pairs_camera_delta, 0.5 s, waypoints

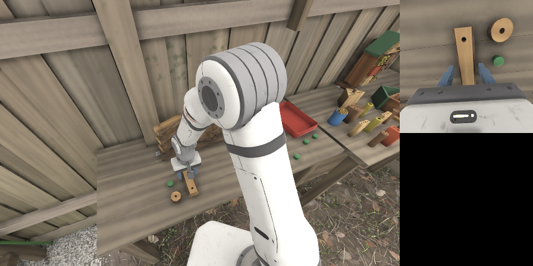R -54 180 743, 0 67 74, -94 26 -23, 58. Base. Head 16 48. Camera 713, 0 -67 -74

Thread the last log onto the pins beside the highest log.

position x=+0 y=+14 z=+16 rotation rx=+0.1 ry=+0.0 rz=+0.1 | head pan=-0.1 tilt=+0.0
